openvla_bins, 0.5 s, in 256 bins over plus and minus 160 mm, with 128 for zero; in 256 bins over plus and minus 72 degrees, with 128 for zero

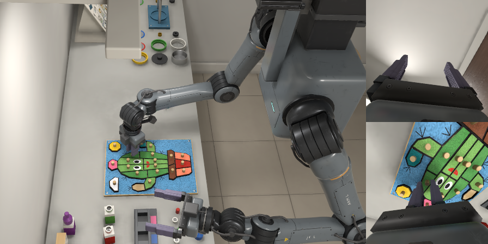R -197 109 1768, -8 65 76, 70 58 -42, 21. L -75 233 1211, -98 -17 8, -18 74 -65, 94. Base. Camera 1470, 8 -65 -75

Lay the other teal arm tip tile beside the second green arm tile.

153 79 154 127 133 134 56 128 128 128 128 128 128 255 128 128 128
